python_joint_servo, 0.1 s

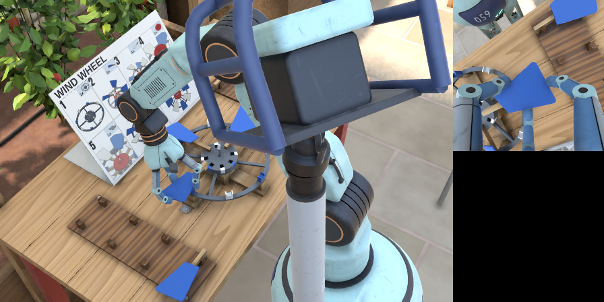R joints -2 23 111 3 60 -29, 359 27 114, -35 3 -94, 82 49 -29, 69, tips 0 -42 146, 36 21 146, -38 21 147. Torso joints 291. Base. Camera -193 621 1157, 37 -54 -75, -84 -55 -2
arm.servo_j([-0.041, 0.403, 1.937, 0.051, 1.039, -0.504])
arm.gripper.move(0.069)
arm.move_thumb(0.000, -0.042, 0.146)
arm.move_index(0.036, 0.021, 0.146)
arm.move_middle(-0.038, 0.021, 0.147)
torso.move(0.291)
base.move(0.000, 0.000, 0.000)

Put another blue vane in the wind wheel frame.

arm.servo_j([0.019, 0.424, 1.930, 0.023, 1.027, -0.548])
arm.gripper.move(0.055)
arm.move_thumb(0.000, -0.038, 0.145)
arm.move_index(0.031, 0.018, 0.145)
arm.move_middle(-0.033, 0.017, 0.146)
